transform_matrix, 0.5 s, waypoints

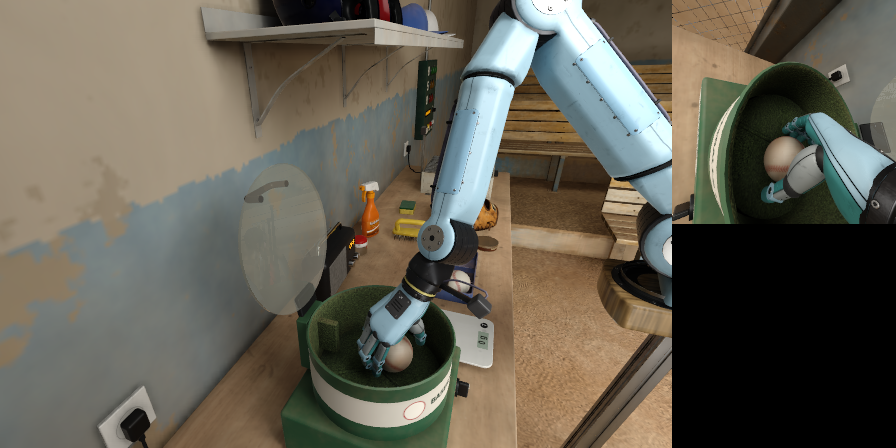R 605 131 163, 1 -25 -97, 63 76 -19, 87, tips 15 -4 124, 21 98 126, 4 97 125, -12 98 122, -28 96 107. Camera 499 613 661, 37 -82 -43, -92 -40 -4
matrix: -0.778 0.628 0.014 0.605 0.604 0.755 -0.253 0.131 -0.170 -0.189 -0.967 0.163; gripper: 0.087; thumb: 0.015 -0.004 0.124; index: 0.021 0.098 0.126; middle: 0.004 0.097 0.125; ring: -0.012 0.098 0.122; little: -0.028 0.096 0.107

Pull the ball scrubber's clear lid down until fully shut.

matrix: -0.558 0.780 0.285 0.664 0.757 0.619 -0.211 0.197 -0.341 0.098 -0.935 0.345; gripper: 0.090; thumb: 0.015 -0.006 0.124; index: 0.021 0.099 0.126; middle: 0.004 0.099 0.125; ring: -0.012 0.100 0.121; little: -0.028 0.099 0.105
